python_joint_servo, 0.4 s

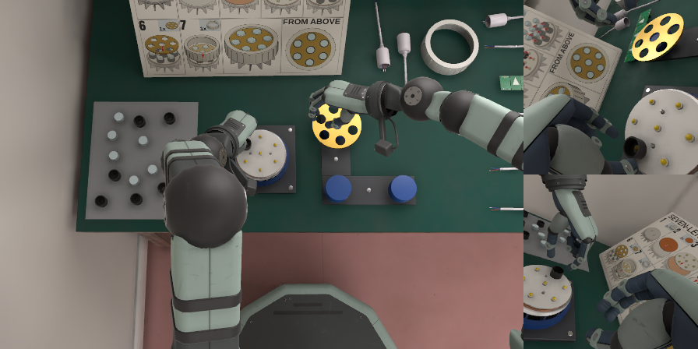R joints 116 19 38 90 -8 -19 -50, 534 19 131, -16 33 -93, 56 81 19, 17, tips 12 25 104, 20 55 105, 5 55 105, -9 34 55. L joints 135 -4 -12 115 -31 12 -30, 506 167 83, 0 0 -100, -87 49 0, 16, tips 12 -19 104, 13 -60 105, 6 -37 60, -8 -34 53. Torso joints 662. Base. Camera 202 140 1106, 23 -1 -97, -1 -100 1
right.servo_j([2.031, 0.327, 0.656, 1.572, -0.146, -0.330, -0.867])
right.gripper.move(0.017)
right.move_thumb(0.012, 0.025, 0.104)
right.move_index(0.020, 0.055, 0.105)
right.move_middle(0.005, 0.055, 0.105)
right.move_ring(-0.009, 0.034, 0.055)
left.servo_j([2.351, -0.073, -0.213, 2.010, -0.533, 0.212, -0.518])
left.gripper.move(0.016)
left.move_thumb(0.012, -0.019, 0.104)
left.move_index(0.013, -0.060, 0.105)
left.move_middle(0.006, -0.037, 0.060)
left.move_ring(-0.008, -0.034, 0.053)
torso.move(0.662)
base.move(0.000, 0.000, 0.000)

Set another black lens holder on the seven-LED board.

right.servo_j([2.031, 0.327, 0.656, 1.570, -0.146, -0.331, -0.867])
right.gripper.move(0.018)
right.move_thumb(0.012, 0.024, 0.104)
right.move_middle(0.005, 0.054, 0.105)
left.servo_j([2.360, 0.134, -0.405, 2.099, -0.671, 0.176, -0.830])
left.gripper.move(0.020)
left.move_thumb(0.013, -0.017, 0.104)
left.move_index(0.013, -0.062, 0.105)
left.move_middle(0.005, -0.037, 0.062)
left.move_ring(-0.008, -0.034, 0.055)
